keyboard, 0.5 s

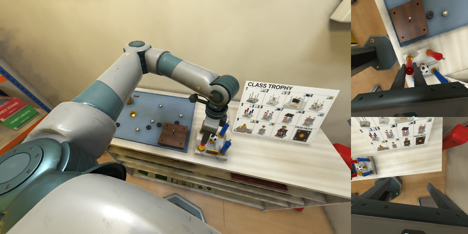R 548 248 166, 0 100 0, 88 0 -47, 128. L 133 461 277, 0 100 0, 39 0 92, 24. Head 28 49. Camera 602, 0 75 66, 100 0 0

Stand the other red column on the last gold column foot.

L> f22 w1 x24
